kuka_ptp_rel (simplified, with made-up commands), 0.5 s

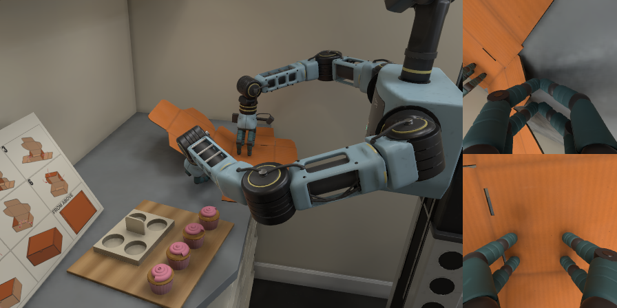R joints 86 57 -97 97 -93 80 126, 490 -277 877, 0 0 -100, -8 100 0, 58, tips 18 -37 131, 19 37 131, -19 37 131, -19 -37 131. L joints 69 24 -77 74 -84 55 97, 565 -24 893, 11 -64 -76, 56 67 -49, 0, tips 19 6 132, 19 -6 131, -19 -8 131, -19 4 131. Torso joints 680. Base. Camera 243 933 1463, 22 -87 -45, -97 -26 3

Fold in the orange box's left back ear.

R: PTP_REL {A1 -0.01, A2 -0.05, A3 0.00, A4 -0.11, A5 0.03, A6 0.00, A7 -0.06}
R: GRIP(55.1)
R: SET_index({index_x 0.0, index_y 1.3, index_z 0.1})
R: SET_middle({middle_x 0.0, middle_y 2.1, middle_z 1.1})
L: PTP_REL {A1 -0.77, A2 4.55, A3 -0.70, A4 11.73, A5 -0.55, A6 -3.01, A7 17.74}
L: GRIP(0.1)
L: SET_thumb({thumb_x 0.0, thumb_y 1.1, thumb_z -0.4})
L: SET_index({index_x 0.0, index_y -2.3, index_z -0.5})
